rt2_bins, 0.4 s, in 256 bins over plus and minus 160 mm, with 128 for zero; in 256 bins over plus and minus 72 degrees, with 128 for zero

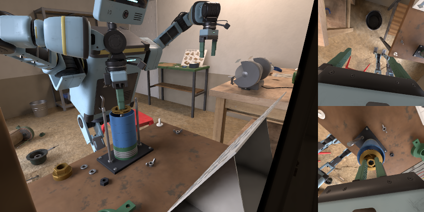R 425 -212 214, 2 0 -100, 88 -48 1, 22. L 455 335 349, 0 0 -100, 0 -100 0, 110. Base. Camera 935 -555 422, -65 68 -34, 73 68 -2

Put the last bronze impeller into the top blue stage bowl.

0 128 128 114 128 128 128 225 128 128 128 128 128 128 0 128 128 128
